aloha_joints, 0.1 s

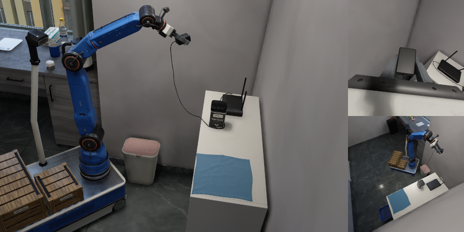R joints 40 -10 71 21 69 152, 757 -353 1285, 78 -21 -59, -20 -98 8, 49. Camera -439 -1791 2121, 51 63 -59, 80 -59 6
[0.691, -0.170, 1.236, 0.371, 1.199, 2.644, 0.39]

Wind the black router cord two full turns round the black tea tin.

[0.796, -0.123, 1.186, 0.338, 1.178, 2.669, 0.31]
